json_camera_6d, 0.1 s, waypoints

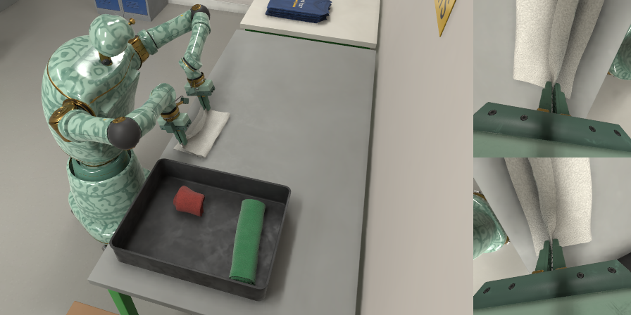R -205 -62 1484, 25 73 63, 91 5 -42, 4. L -126 -211 1628, 25 73 63, -91 -4 41, 4. Base. Camera 1063, 1 -69 -72
{"right": {"position": [-0.205, -0.062, 1.484], "rotation": [0.339, -0.677, 0.653, 0.906, 0.047, -0.421], "gripper": 0.004}, "left": {"position": [-0.126, -0.211, 1.628], "rotation": [-0.329, 0.679, -0.656, -0.911, -0.045, 0.410], "gripper": 0.004}, "base": [0.000, 0.000, 0.000]}

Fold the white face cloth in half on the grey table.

{"right": {"position": [-0.208, -0.056, 1.490], "rotation": [0.338, -0.678, 0.653, 0.909, 0.054, -0.414], "gripper": 0.000}, "left": {"position": [-0.130, -0.206, 1.635], "rotation": [-0.329, 0.677, -0.659, -0.914, -0.051, 0.404], "gripper": 0.000}, "base": [0.000, 0.000, 0.000]}
